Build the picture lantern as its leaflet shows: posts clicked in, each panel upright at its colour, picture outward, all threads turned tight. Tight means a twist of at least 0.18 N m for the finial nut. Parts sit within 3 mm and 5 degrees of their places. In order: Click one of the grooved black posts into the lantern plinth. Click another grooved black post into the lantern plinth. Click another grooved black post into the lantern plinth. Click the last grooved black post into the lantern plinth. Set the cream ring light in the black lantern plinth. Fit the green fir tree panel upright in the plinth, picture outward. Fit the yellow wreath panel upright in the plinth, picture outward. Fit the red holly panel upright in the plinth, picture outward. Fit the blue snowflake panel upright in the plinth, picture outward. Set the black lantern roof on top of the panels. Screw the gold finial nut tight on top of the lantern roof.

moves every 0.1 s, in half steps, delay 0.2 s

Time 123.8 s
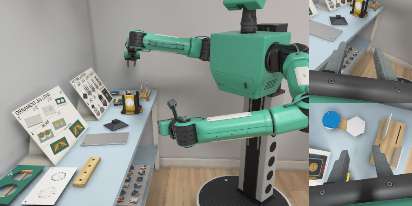C519 R456593744488585551597500523040e478533626 L508598487473520594596500528047e616571428

R543548583503536501500
R540558574503534501500
R532566555502524499500
R521570535502516499500
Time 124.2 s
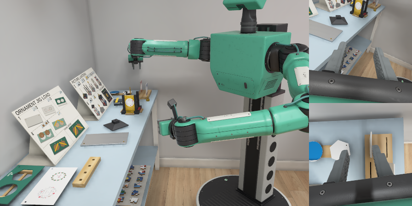C519 R464603761501584554600500498040e478543639 L508598487473520594596500528047e616571428

R511560515
R505548503
R503532497
R503518497
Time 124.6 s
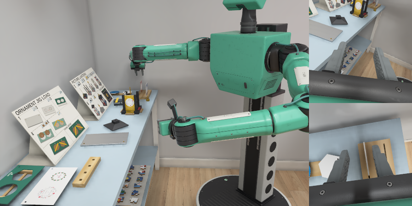C519 R467618768507584554599500488040e480555648 L508598487473520594596500528047e616571428

hold
R502500499
hold
hold
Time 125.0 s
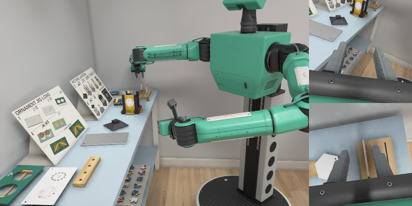C519 R467621768507584554599500488040e480556648 L508598487473520594596500528047e616571428

hold
hold
R504496499
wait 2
R506518498501500502480
R510540497
R508546498
R504544499
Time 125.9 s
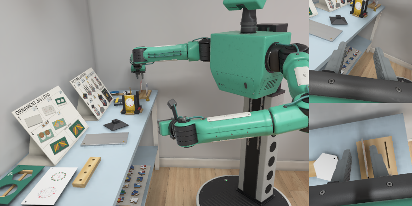C519 R468624768506584554599500488021e480557648 L508598487473520594596500528047e616571428

R502532499
R504518499
hold
hold
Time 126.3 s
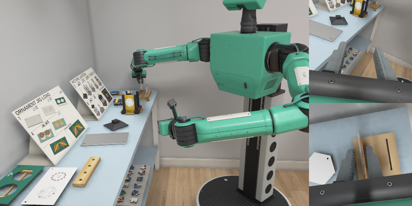C519 R468633767506584554599500488020e480562649 L508598487473520594596500528047e616571428

R502498499500500500481
hold
hold
hold
